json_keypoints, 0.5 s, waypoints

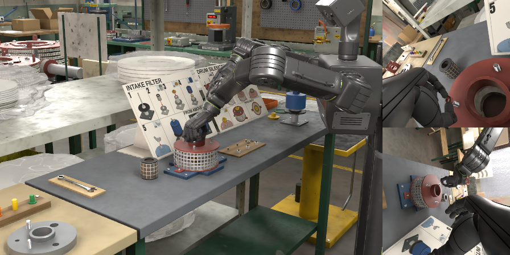R 491 -125 232, 53 -8 -84, 16 99 0, 72, tips 13 -3 104, 18 82 105, 4 81 105, -11 82 102, -23 82 89. L 555 143 106, 0 0 -100, -89 -46 0, 3, tips 15 -27 90, 15 -49 91, 5 -37 54, -8 -35 49, -18 -34 44. Base. Camera 388 1690 614, 11 -95 -28, -99 -12 1
{"right": {"points": [427.0, -114.8, 332.6, 483.9, -170.6, 231.7, 498.3, -79.2, 231.6], "thumb": [12.8, -3.4, 104.3], "index": [17.6, 82.1, 104.9], "middle": [3.8, 81.2, 105.4], "ring": [-10.5, 81.8, 102.1], "little": [-23.4, 82.2, 88.8]}, "left": {"points": [554.9, 142.7, 226.5, 544.3, 137.3, 106.5, 564.8, 147.8, 106.4], "thumb": [14.9, -27.4, 90.1], "index": [15.2, -49.0, 91.4], "middle": [5.4, -37.0, 53.8], "ring": [-8.2, -34.8, 48.5], "little": [-18.4, -34.4, 43.6]}, "base": [0.0, 0.0, 0.000]}

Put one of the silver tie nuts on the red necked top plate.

{"right": {"points": [427.2, -115.0, 333.1, 483.8, -170.7, 232.1, 498.0, -79.6, 231.9], "thumb": [12.6, -3.9, 104.2], "index": [17.6, 82.2, 104.3], "middle": [3.7, 81.8, 105.1], "ring": [-10.4, 81.3, 102.0], "little": [-23.4, 82.4, 89.0]}, "left": {"points": [555.9, 145.1, 220.5, 547.3, 140.0, 100.5, 565.3, 149.6, 100.5], "thumb": [15.3, -30.9, 88.9], "index": [16.2, -45.7, 90.2], "middle": [5.4, -37.0, 53.7], "ring": [-8.2, -34.9, 48.4], "little": [-18.2, -34.4, 43.6]}, "base": [-0.1, -0.1, 0.000]}
